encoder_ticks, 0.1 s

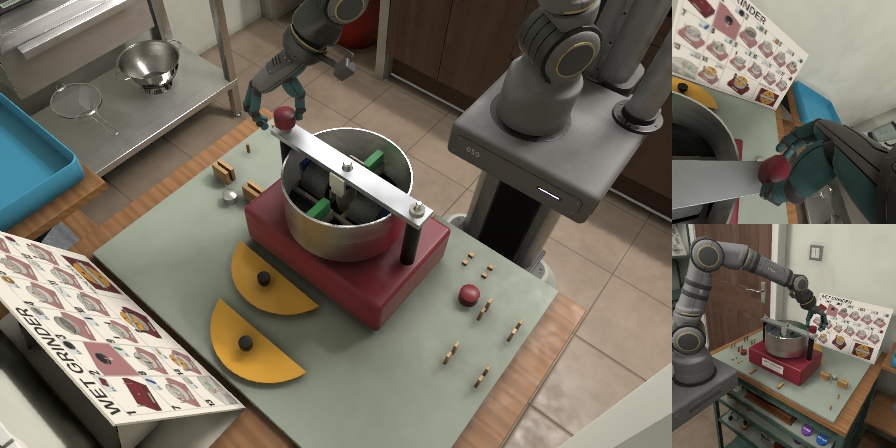R joints 34 11 2 103 -9 32 14, 462 -257 252, -3 3 -100, 76 -64 -4, 41, tips 11 9 104, 20 63 105, 5 62 105. Torso joints 570. Base. Camera 883 211 828, -45 -38 -81, -64 76 0
2437,2174,2068,3224,1949,2409,2204,41,11,9,104,20,63,105,5,62,105,570,0,0,2048

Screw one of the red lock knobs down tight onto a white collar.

2433,2180,2065,3224,1939,2386,2214,44,14,9,104,20,69,105,5,69,105,570,0,0,2048
